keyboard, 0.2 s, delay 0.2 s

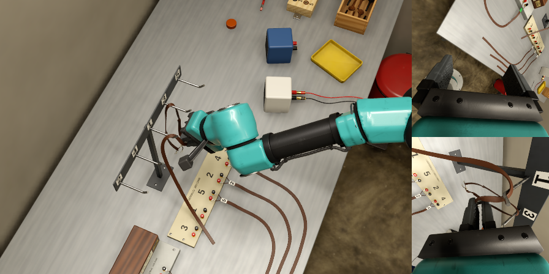R -75 1169 602, -56 79 26, -73 -61 32, 9. L 121 1251 64, -47 81 36, -1 -42 91, 94. Camera 1439, -3 89 46, 100 3 0

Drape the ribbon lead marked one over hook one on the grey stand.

R> f42 s1 q1 l2 x9
